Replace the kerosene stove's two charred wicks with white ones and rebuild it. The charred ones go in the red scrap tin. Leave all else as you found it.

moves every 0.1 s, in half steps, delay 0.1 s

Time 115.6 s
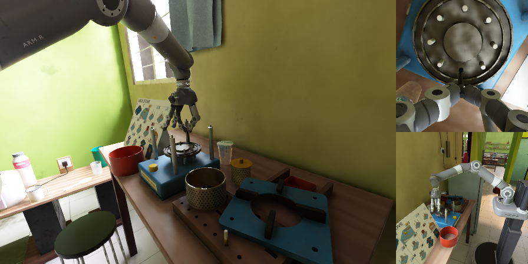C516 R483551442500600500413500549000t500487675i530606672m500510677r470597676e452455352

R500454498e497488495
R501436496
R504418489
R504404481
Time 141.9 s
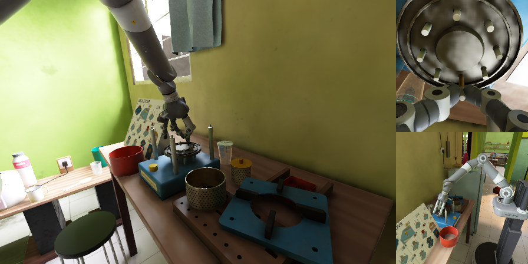C516 R480558437518594529418498557001t500487675i530597675m500511677r470601674e450440335

Rr500499500
Rr500497501
R500494498498500502500
R500494500497498503500r500496501
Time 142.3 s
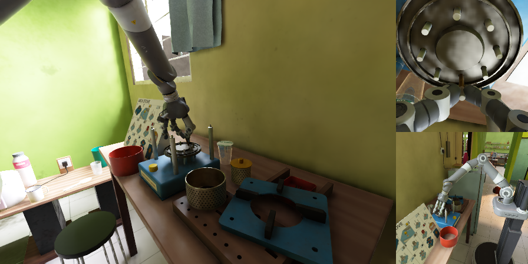C516 R480557437518594529418498557001t500487675i530594676m500511677r470598675e450440335

R505494503491496506500
R508492506486496511500
R511492512481494517500
R511492514478490521500
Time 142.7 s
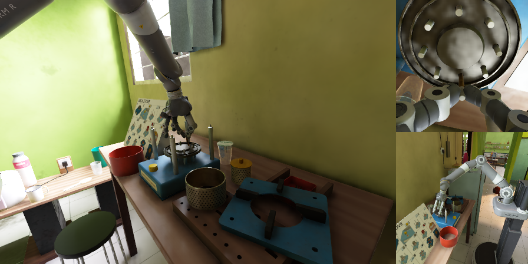C516 R481557438510597522417497555000t500487675i530594676m500511677r470595676e453444337

R509496512480490521500
R507500513481492517500
R504500509486494511500
R501500506492498508500
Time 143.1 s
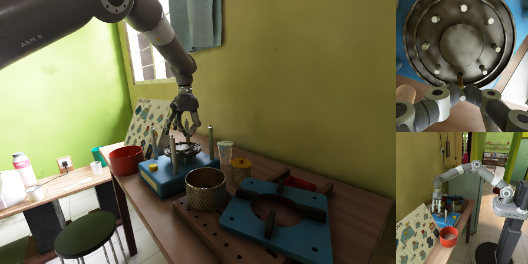C516 R483556441495600507414492550000t500487674i530594676m500511677r470595676e457455345

R502500502495500505500
hold
hold
hold
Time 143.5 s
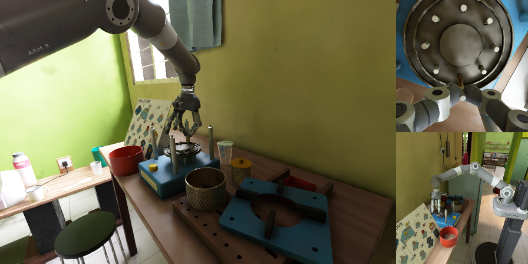C516 R483556441492600504414491550000t500487674i530594676m500511677r470595676e457459349

hold
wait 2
R500502500
hold
hold
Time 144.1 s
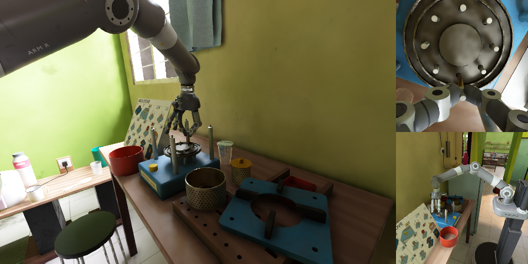C516 R483556441492600504414491550000t500487674i530594676m500511677r470595676e457459349

hold
R500502500
R502506500
R502508500
R502508500
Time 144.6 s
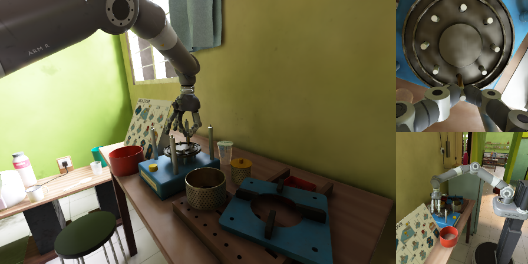C516 R483557441492600504414491550000t500487674i530594676m500511677r470595676e457460349

R502512500
R502514500
R502518500
R502520500
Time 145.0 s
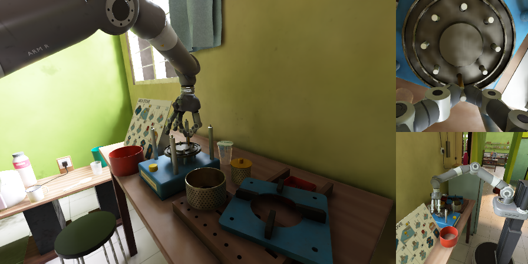C516 R483557441492600505414491550000t500488674i530594676m500511677r470595676e458460349

R502522498
R502524498t500525487m500458473r500499501
R502524498
hold
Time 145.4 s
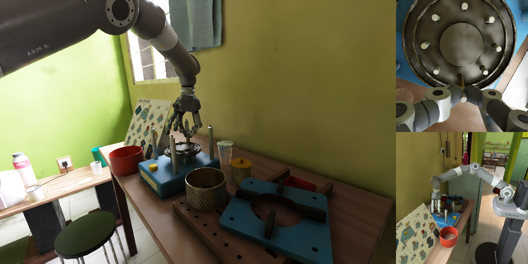C516 R484557441492600505414491550000t500488674i530594676m500511677r470595676e458460349

hold
R502524500498502498500
R500524498498504498500
R500524498498506500500
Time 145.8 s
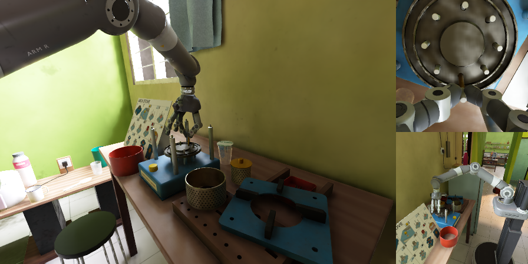C516 R484557442493600505414491551000t500488674i530594676m500511677r470594677e458460349

R502524498498510500500
R502524498498510500500
R500524498498510500500
R499524496498510500500
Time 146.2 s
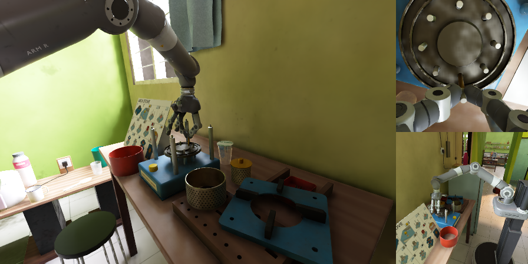C516 R484558442493600506418491556000t500488674i530594676m500511677r470594677e457460349

R499524496498510500500
R502524498498508500500
R502524498498506500500
hold
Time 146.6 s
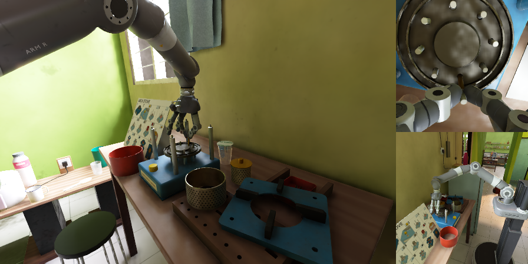C516 R484558442494600506422491561000t500489673i530594676m500508676r470594677e457459349

Rm500465477
Rt500518491i500499501m500471482r500499500
Rt500498503i500530481m500505503r500531480
Rt500499503
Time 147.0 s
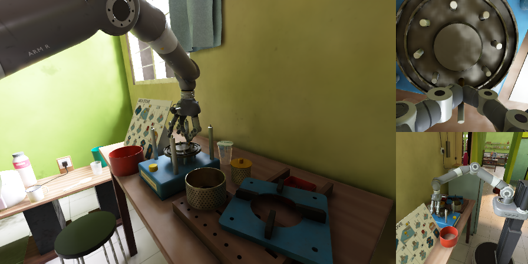C516 R484561441493600505422491562000t500490673i530595676m500506676r470594676e458460349

Rt500500502
Rt500499500m500498499r500509493
Rt500511494i500499501m500479490r500498502
Rt500520490i500494505m500467482r500493506
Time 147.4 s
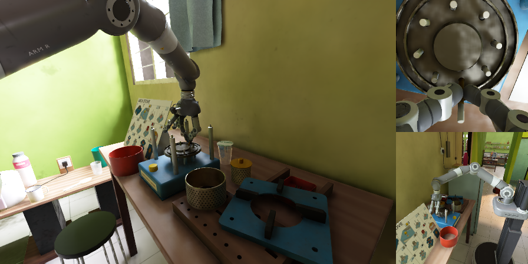C516 R484561441493600505422491562000t500489676i530624658m500510678r470625657e458460349

R500498500t500515492i500495504m500475486r500495504
R500494500t500503497i500499500m500492495r500500499
R500490500t500491500i500505496m500509500r500505495
R500490502t500488501i500506495m500513502r500506495
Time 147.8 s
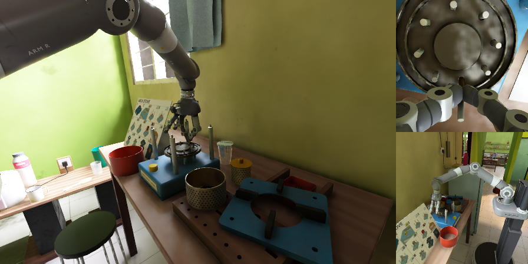C516 R484560441493600505422491562000t500489674i530619662m500507677r470620661e458460349

R502492502m500512502
R503494503i500501499
R505494505498498502500t500497501i500502498
R505496505495494505500m500501500
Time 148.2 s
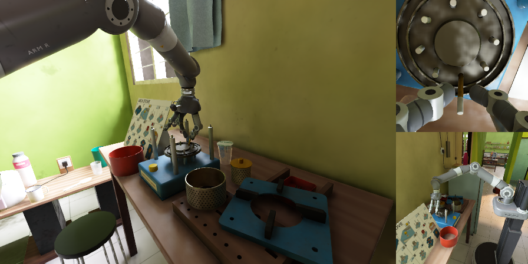C516 R484558442493600505422491562017t500479675i530622659m500520678r470625657e457460349

R510498510494490508500t500500501m500499500
R513500513494488508500t500501500
R511500512494490508500
R506500507495494505500m500499500
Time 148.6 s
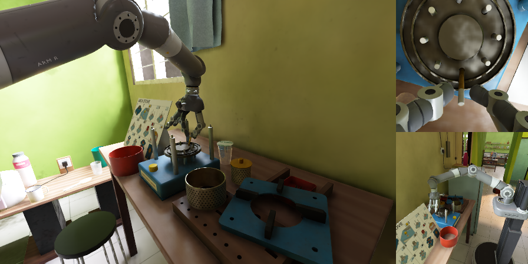C516 R487558444487599500418489556017t500478676i530622659m500519678r470625657e457466355

R503500503t500501500
hold
hold
Rt500502500m500498500
Rt500503499i500502498m500495498r500499501
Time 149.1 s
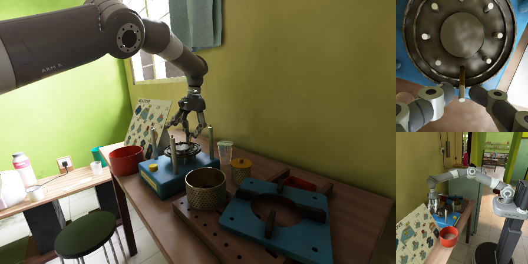C516 R487558445486599498417489555016t500479676i530622659m500518678r470625657e456470358

R500500500t500501500m500499500r500499500
Rt500505499m500493498r500499501
Rt500500501i500503497m500501501r500501499
Rt500504499i500503498m500494498r500500501
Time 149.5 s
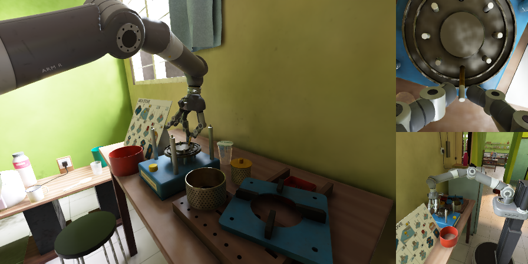C516 R487558445486599498417489555009t500482675i530621660m500514677r470624657e456470358

Rt500510496i500499501m500485494r500494505
Rt500501500i500503497m500501501r500499500
Rt500499501m500504502r500502498
Rt500498501m500505502r500503497
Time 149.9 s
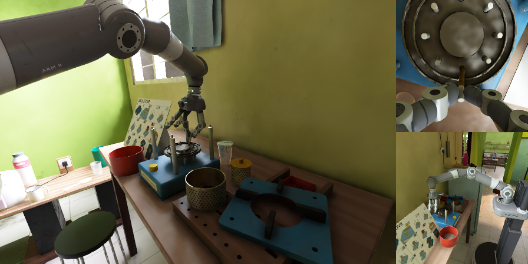C516 R487558445486599498417489555005t500484675i530622659m500512677r470618662e456470358

Ri500504496
Rm500501500r500505496
R500500500r500503497
Rt500505500i500503497m500495500r500506494
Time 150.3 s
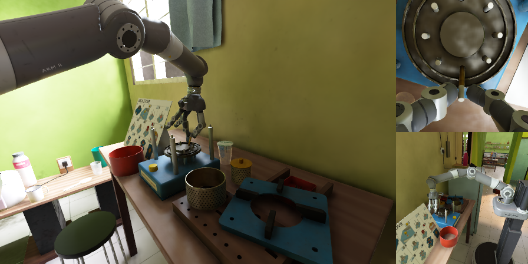C516 R487558445486599499417489555009t500483676i530622660m500516678r470619662e456470358

hold
Rt500505500m500495500
Rt500502499m500497499
Rt500513494i500502499m500480490r500503497
Rt500523488i500498502m500465480r500499500
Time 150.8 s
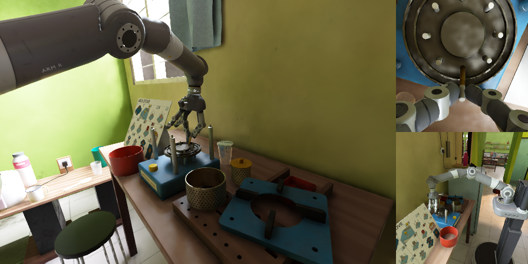C516 R487558445486599499417489555004t500485677i530621661m500513679r470619662e456470358

Rt500529483i500494505m500458472r500496503
Rt500528484i500492506m500459473r500495504
Ri500492506m500459473r500496503
Ri500493505r500497502
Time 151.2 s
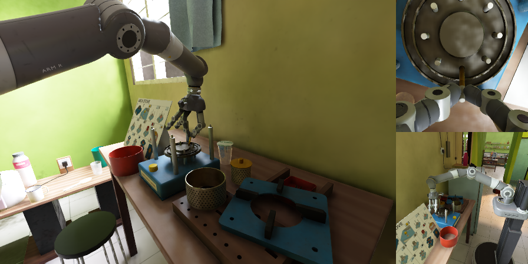C516 R487558445486599499417489555000t500487675i530616664m500511677r470612668e456470358

Rt500527485i500492505
hold
R502498498502500498500i500494504r500497501
R499498496505500495500i500494503r500497502
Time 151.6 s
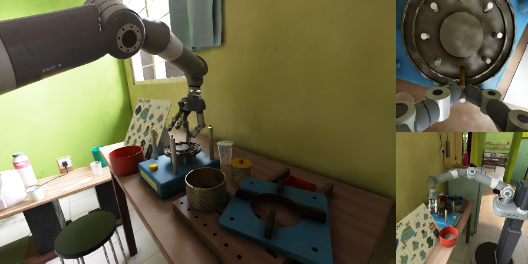C516 R487558445486599499417489555000t500487675i530607670m500511677r470609670e456470358

R495496495510500490500i500495503r500496502
R492496492513500487500i500497501r500494503
R491496488515500484500i500497501r500497502
R491498488516500482500i500497501r500496502
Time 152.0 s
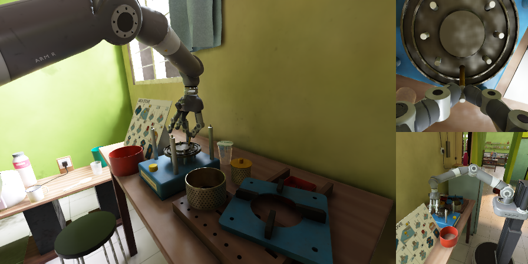C516 R486558444491600504417491555000t500487675i530602674m500511677r470605672e457462352

R489498488516500482500i500496502r500496502
R489500488517500484500i500495502r500498501
R491502490515498484500r500498501
R491502490511498487500
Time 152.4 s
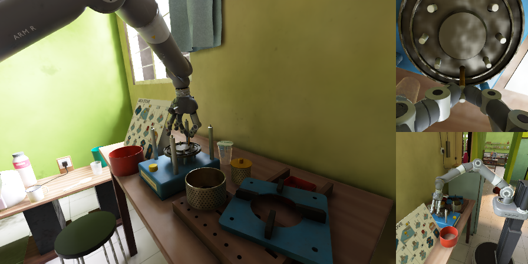C516 R484557442506598518416495554000t500487675i530597675m500511677r470599675e456451342

R492502494508500492500
R497502495505500495500
R500502498
hold
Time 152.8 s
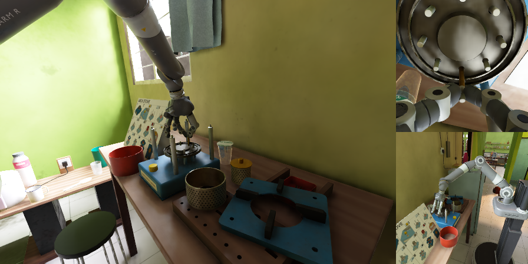C516 R483557441513596525415498553000t500487675i530594676m500511677r470599675e453445339

hold
Rt500518491m500471484
Rt500504498m500492497
Rt500499500m500501500
Rt500498500m500502500
Rt500497500m500503500
Rt500497500
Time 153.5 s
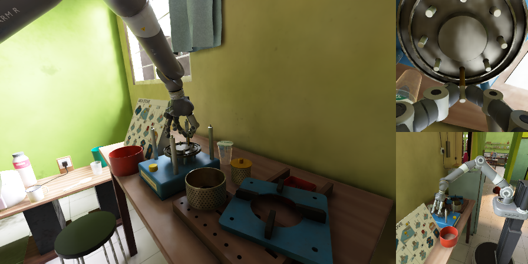C516 R483557441513596524415498553005t500485675i530594676m500514678r470599675e453445339

Rt500497500m500502500
Ri500502499r500502499
Ri500515492m500502500r500513492
Rt500499500i500517491r500516490
Rt500499500i500517490r500516490
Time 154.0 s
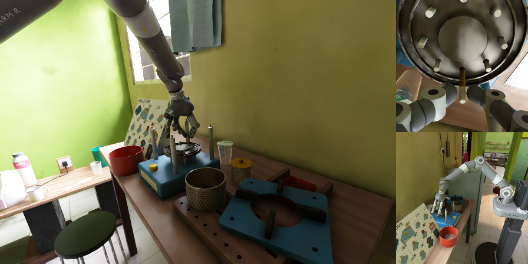C516 R483558441513596524415498553011t500482675i530597675m500516678r470601674e453445339

Ri500515489m500501500r500515489
Rt500499500i500513490r500511491
Ri500510492
hold
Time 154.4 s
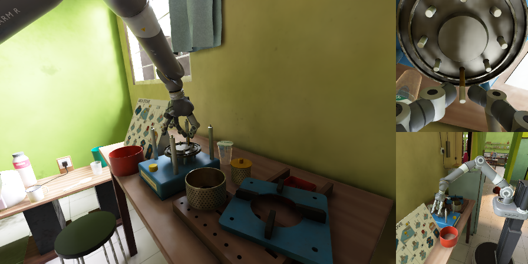C516 R483557441513596524415498553013t500481675i530618662m500517678r470621661e453445339

Ri500503498r500502498
R500496500498500500500
R500492500493498504500i500501499
R502486502487496505500
